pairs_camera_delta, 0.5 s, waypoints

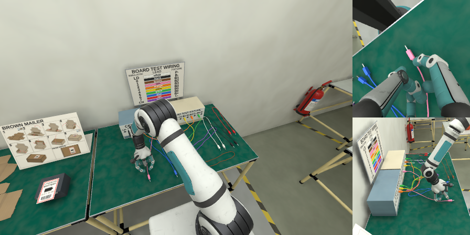R -184 316 867, 19 95 26, -33 -19 93, 39, tips 0 28 100, 17 -5 147, 16 22 109, -16 22 108, -17 -6 147. Base. Camera 1731, 0 -73 -68

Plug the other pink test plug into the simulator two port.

position x=+1 y=+11 z=+5 rotation rx=-0.2 ry=-0.2 rz=-0.2 grip=+1 thumb thumb_x=+0 thumb_y=+1 thumb_z=+0 index index_x=-1 index_y=+0 index_z=-1 middle middle_x=+0 middle_y=+0 middle_z=+0 ring ring_x=+0 ring_y=+0 ring_z=+0 little little_x=+0 little_y=+0 little_z=+0 | base forward=+0 left=+0 turn_left=+0.0
